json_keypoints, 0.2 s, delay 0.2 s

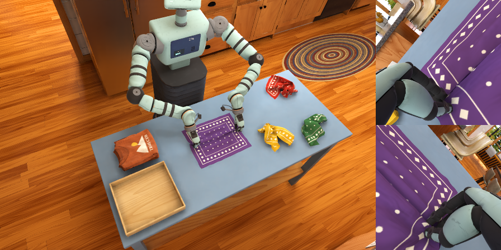R 568 -146 853, 1 0 -100, 100 -2 1, 0, tips 13 28 104, 19 41 105, 3 38 105. L 574 129 854, 1 0 -100, -100 0 -1, 0, tips 13 -28 105, 17 -40 105, 7 -40 106. Base. Camera 1184 -519 2098, -50 26 -82, 42 91 3
{"right": {"points": [566.1, -146.0, 972.8, 557.8, -146.0, 852.7, 577.8, -146.4, 853.0], "thumb": [12.9, 28.2, 104.1], "index": [19.4, 40.6, 104.7], "middle": [2.5, 38.3, 104.8]}, "left": {"points": [572.5, 129.3, 973.7, 563.9, 129.4, 853.6, 583.9, 129.4, 853.8], "thumb": [12.7, -28.1, 105.1], "index": [17.4, -40.0, 104.8], "middle": [6.5, -40.3, 105.9]}, "base": [0.0, 0.0, 0.000]}

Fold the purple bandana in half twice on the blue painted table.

{"right": {"points": [566.8, -146.5, 989.1, 557.8, -146.3, 869.0, 577.8, -146.7, 869.2], "thumb": [15.3, 49.6, 96.0], "index": [16.3, 27.4, 98.6], "middle": [4.6, 30.8, 100.9]}, "left": {"points": [573.0, 128.8, 990.8, 564.3, 128.9, 870.7, 584.3, 128.8, 870.9], "thumb": [15.4, -53.8, 94.2], "index": [16.2, -26.6, 98.0], "middle": [4.0, -31.7, 101.3]}, "base": [0.0, -0.1, 0.000]}
